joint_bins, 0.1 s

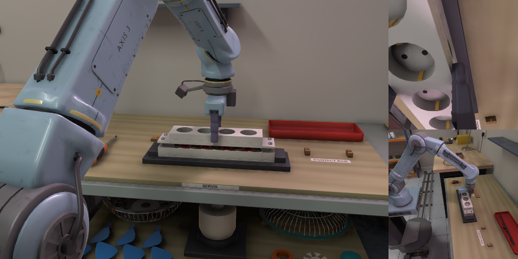R joints 14 39 -3 87 -15 64 55, 610 -154 84, 0 0 -100, 100 0 0, 57. Torso joints 430. Base. Camera -241 -236 367, 94 15 -32, 16 -99 -1

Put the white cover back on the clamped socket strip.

128 128 128 128 128 127 128 169 128 128 128 128
